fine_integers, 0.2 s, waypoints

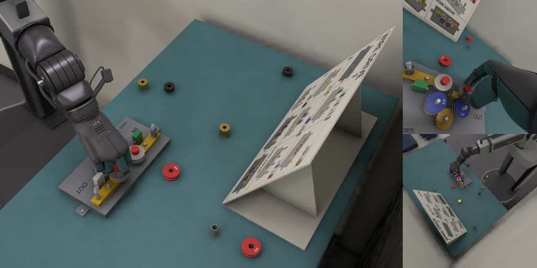R 689 -86 58, 0 0 -100, 99 -10 0, 22, tips 15 30 122, 24 65 123, 6 67 123, -8 30 72, -18 31 63. Base. Camera 1211 -422 890, -41 48 -77, 75 66 1
68918,-8582,5838,23314,21045,83,2179,1465,2955,12240,2364,6539,12274,620,6727,12260,-816,2970,7155,-1766,3079,6328,0,0,0

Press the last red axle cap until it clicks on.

68916,-8588,5849,23314,21043,84,2119,1480,2864,12239,2363,6571,12271,620,6612,12260,-813,3009,7586,-1765,3284,6808,-2,17,-1
